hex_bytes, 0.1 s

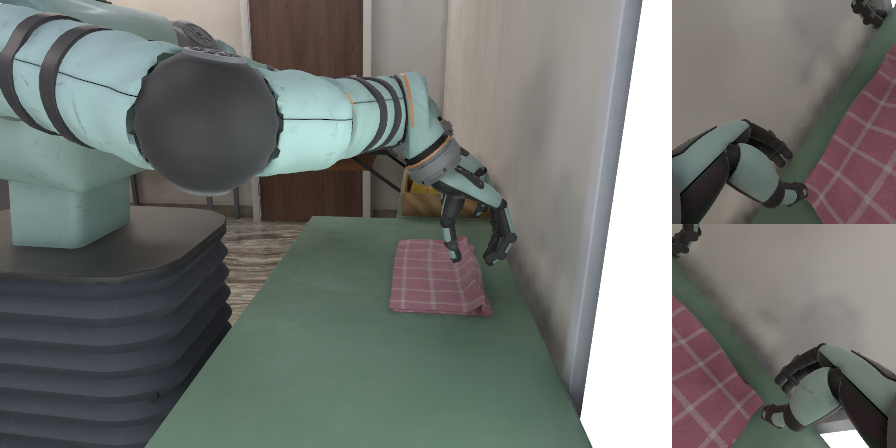R 166 219 589, 1 100 0, 100 -1 -6, 26, tips 12 20 104, 18 59 105, 3 58 105. L 208 225 815, 1 100 0, -92 1 38, 30, tips 12 -18 105, 18 -61 106, 3 -61 105. Base. Camera 297, 0 29 96, 100 1 0

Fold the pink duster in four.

7C879D7A07FC8017DEAC680080080080080080080080080082E8387CB8087FC8D986C7F68318008007C48008007D0800800800800
